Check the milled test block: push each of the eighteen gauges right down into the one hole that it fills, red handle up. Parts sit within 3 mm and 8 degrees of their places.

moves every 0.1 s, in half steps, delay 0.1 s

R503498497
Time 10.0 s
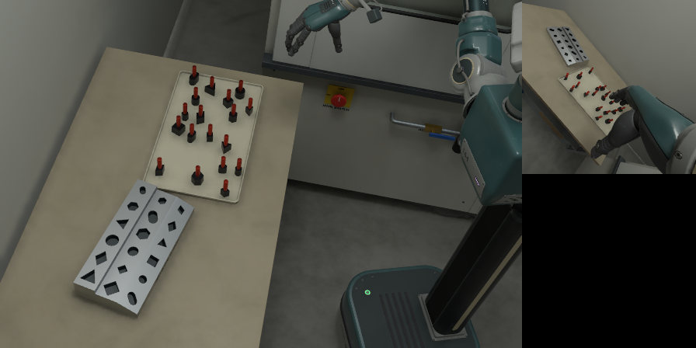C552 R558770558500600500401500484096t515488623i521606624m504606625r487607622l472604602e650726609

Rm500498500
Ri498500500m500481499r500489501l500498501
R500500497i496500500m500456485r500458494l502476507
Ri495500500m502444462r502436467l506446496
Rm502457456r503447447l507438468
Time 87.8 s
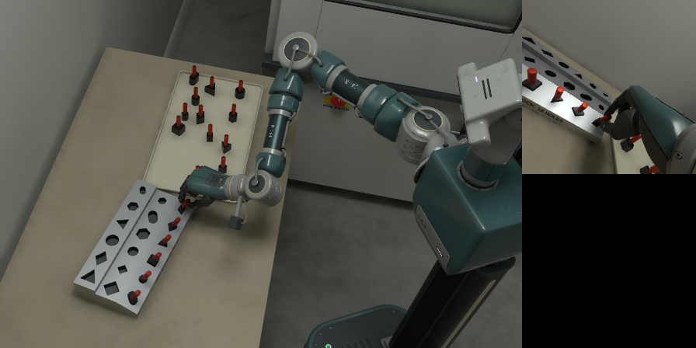C552 R487833486460591514415458531001t515535625i516557626m506544567r490541560l479540554e549765544

hold
hold
hold
R500504500e496496495
R498508501
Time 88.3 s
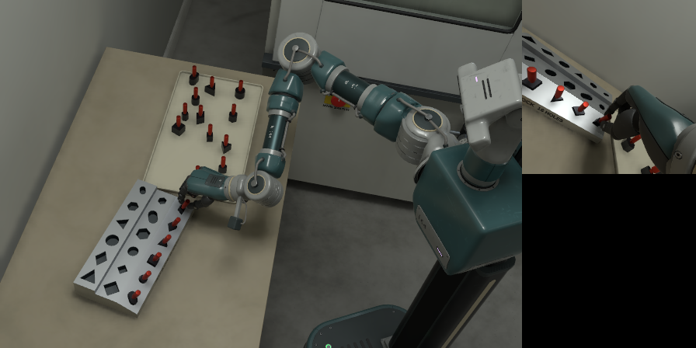C552 R487833486460591514415458531001t515535625i516557626m506544567r490541560l479540554e549765543

R497508500
R500506500
hold
hold
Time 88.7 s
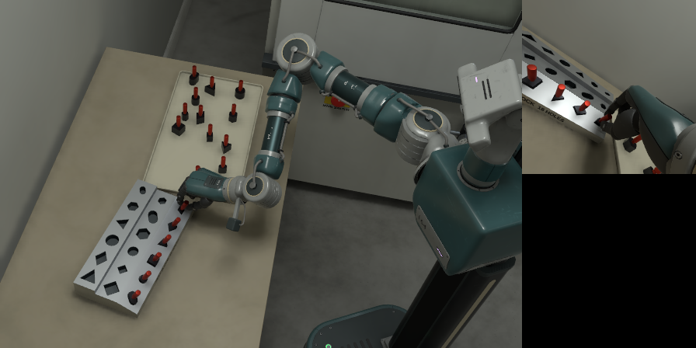C552 R486835486460591514415458531001t515535625i516557626m506544567r490541560l479540554e548765543

hold
Rt500503499i500497499
Rt501500500i500501500
R502498499t500499500
Rt500498500i500502500
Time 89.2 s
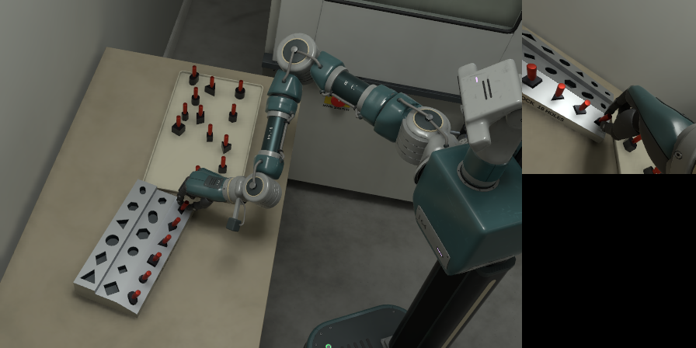C552 R486835486460591514415458531002t515534625i516558626m506544567r490541560l479540554e548765543

R503496497t500498500i500502500
R504496499t500497500i500503500
R507488496t500494500i499507500m500500502r500500502l500500502
R510480497t500495500l500498503
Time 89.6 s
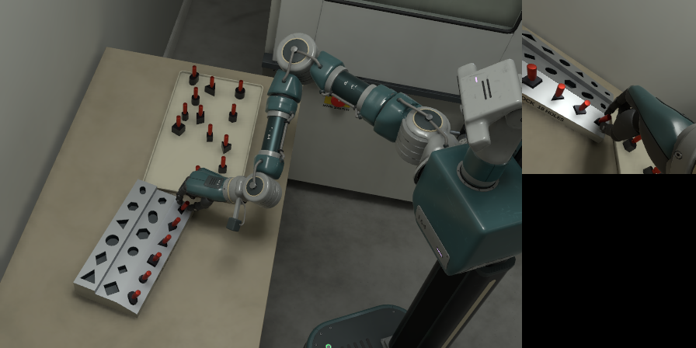C552 R486835486460591514415458531006t515531625i516560626m506544567r490541560l479540554e549765543

R516468494t500498500m500500502
R520460496m500500502r500500502l501499503
R519458510m500500502
R515464531500502500500m500500502r500500502
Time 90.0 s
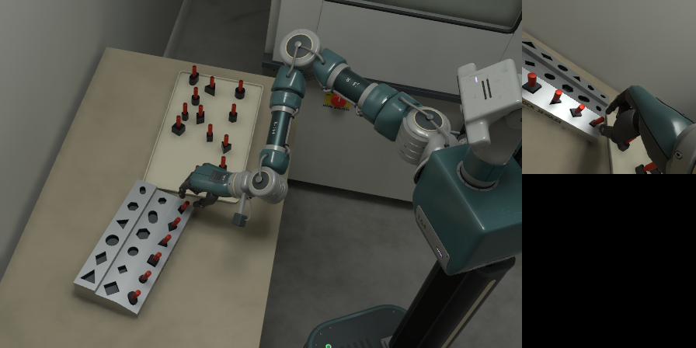C552 R489828485460591514415458531012t515528625i515566626m506544570r490541563l479539558e550764544

R510474556499504496500m500500502r500500502l500500501
R505480576498508494500m500500502l500500501
R502486594495512491500i500499499m500500502
R500490604494516487500m500500502r500499501
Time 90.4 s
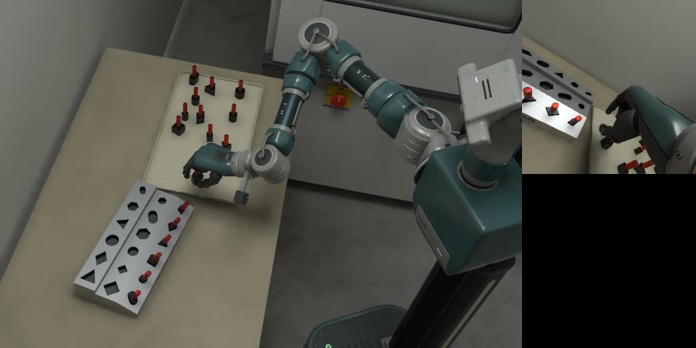C552 R491823498463592514415461535012t515528625i515566626m507544573r490541565l479539559e560762553

R498494611493518485500
R496496612493520485500
R496498612493520485500
R493500612490520485500
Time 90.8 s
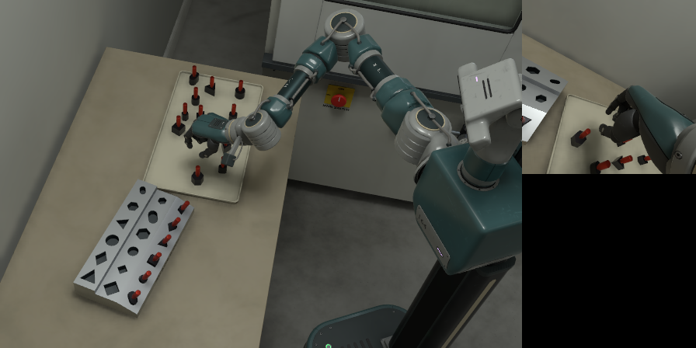C552 R490823521475596513417472548011t515528625i515565625m507543574r490540566l479539559e576762562

R493502612490520485500
R493502612491518486500
R495502610491518486500e529506507
R495502610490520488500e521508503
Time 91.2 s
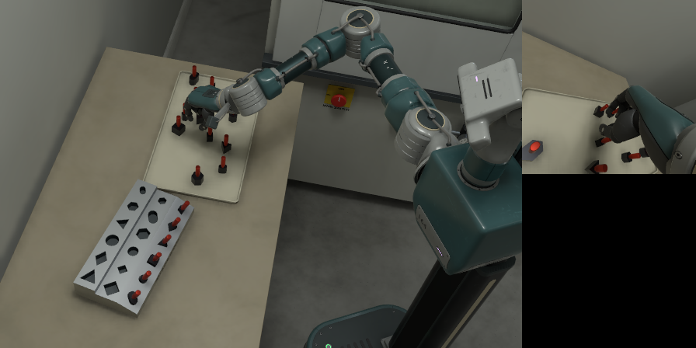C552 R489824545487599509421484560011t515528625i515565625m507543574r490540566l479539559e585762566

R493502612490520488500e510504502
R494502609490518490500e503500500
R496504602492514491500e497500500
R497504591495510494500
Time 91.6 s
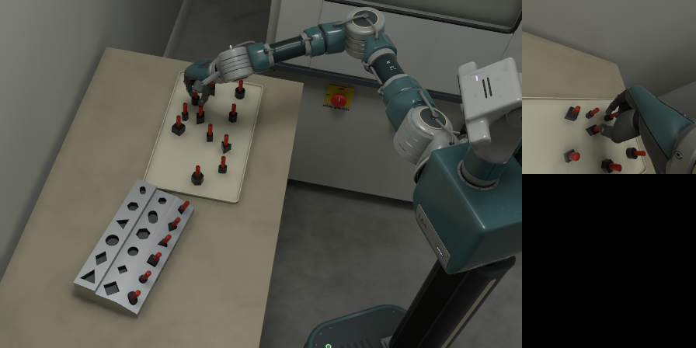C552 R488825567497600502429496571011t515528625i515565625m507543574r490540566l479539559e588763567

R497506572497506497500
R498506554
R500508531
R503510513
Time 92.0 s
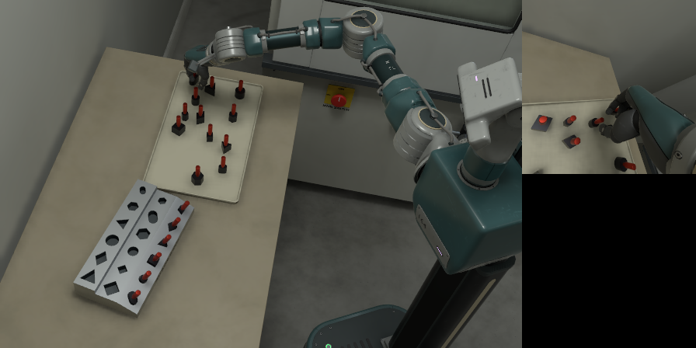C552 R487826582499600500432500573011t515528625i515565625m507543574r490540566l479539559e587763566

R503508503
R503506500
hold
hold
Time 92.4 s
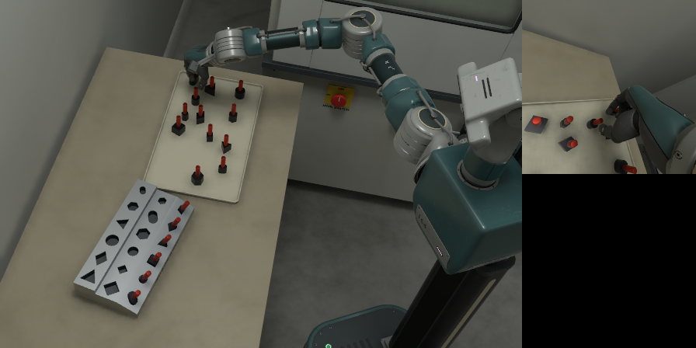C552 R487828583499600500432499573011t515528625i515565625m507543574r490540566l479539559e587762566

hold
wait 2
R502508499500502500500
R502522499
R500534497
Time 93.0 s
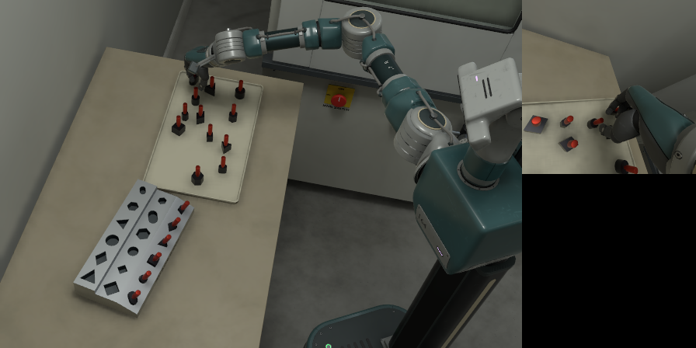C552 R487830583499600500432499574011t515528625i515565625m507543574r490540566l479539559e586762566

R502536499
R502528499
R503518497
R503508497
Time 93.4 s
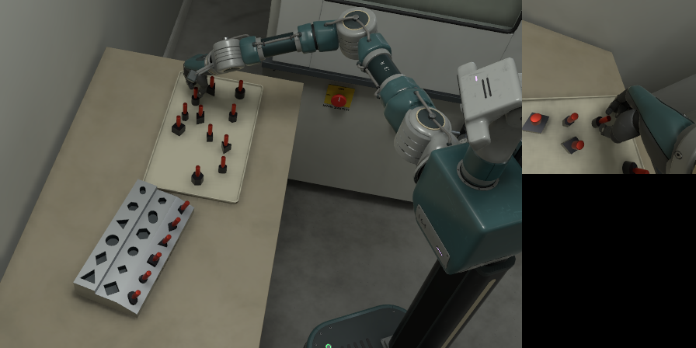C552 R486837583499600500433500574011t515528625i515565625m507543574r490540566l479539559e584762565

hold
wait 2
Rt500506499i500497500
hold
Rt500506500i500497501
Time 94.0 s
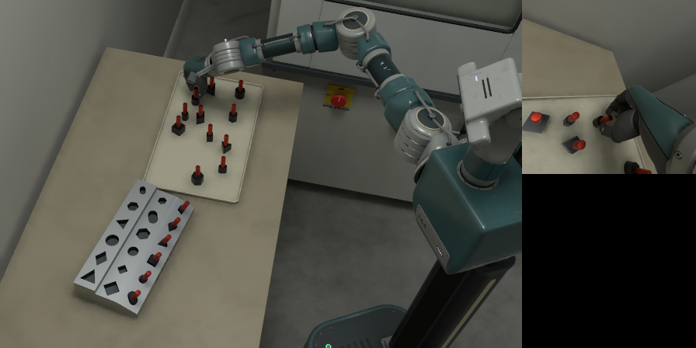C552 R486837583499600500433499574008t515531624i515564625m507543574r490540566l479539559e584762565

Rt500504500i500496500
Ri500495500
Rt500505500i501494500
Rt499500500i501495500
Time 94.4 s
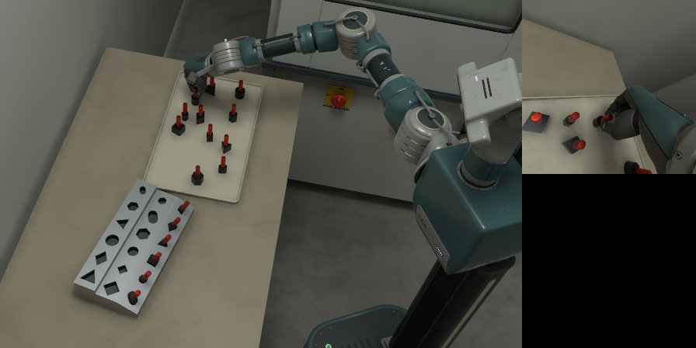C552 R486837583499600500433499574002t515535625i516560626m507544574r490540566l479539559e584762565

Rt500504499i501497499m500500499
Rt500506498i500495498m500500497r500500497l500500498
Ri500496498
R504496499t501509498i501493498m500500497l501500497
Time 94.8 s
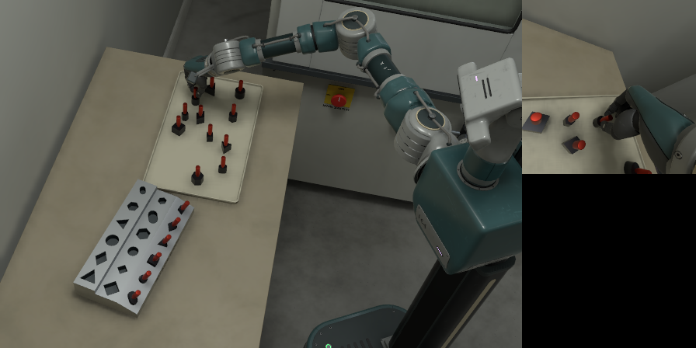C552 R486837583499600500433499574001t515535625i516558626m507544572r491540564l479539558e584762565

R503490497m500500497r500500497
R502480499t501508498m500500497l501501497
R502470499m500500497r500500497
R503458495
